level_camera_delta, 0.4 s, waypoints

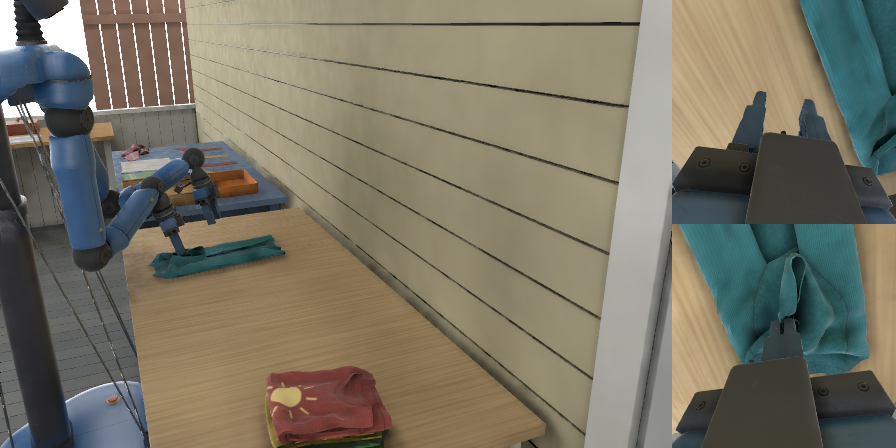R -524 700 1806, 26 96 8, 33 -1 -94, 3. L -450 660 2004, 21 98 2, -18 6 -98, 40. Base. Camera 753, -1 33 95, 100 3 0

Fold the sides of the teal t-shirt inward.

R492506518493508502501 L500500500501499500500 B500500500
